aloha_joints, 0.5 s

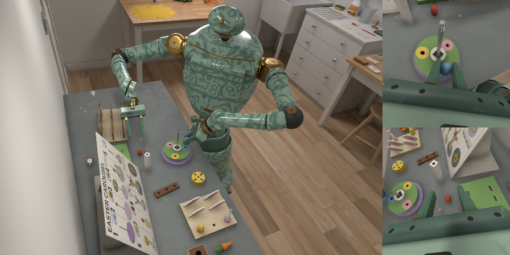R joints 49 67 -49 119 -128 50 -6, 531 -235 127, 58 49 -65, 64 -77 0, 48. L joints 97 32 -108 116 -120 39 3, 433 -23 91, 12 -63 -76, -98 -20 0, 24. Torso joints 281. Base. Camera 1319 253 1023, -71 -21 -68, -36 93 10
[1.691, 0.550, -1.883, 2.022, -2.090, 0.689, 0.051, 0.22, 0.848, 1.167, -0.848, 2.079, -2.230, 0.875, -0.104, 0.43, 0.281, 0.000, 0.000, 0.000]

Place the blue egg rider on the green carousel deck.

[1.651, 0.548, -1.888, 2.009, -2.139, 0.668, 0.068, 0.14, 0.847, 1.168, -0.847, 2.079, -2.230, 0.874, -0.104, 0.43, 0.281, 0.000, 0.000, 0.000]
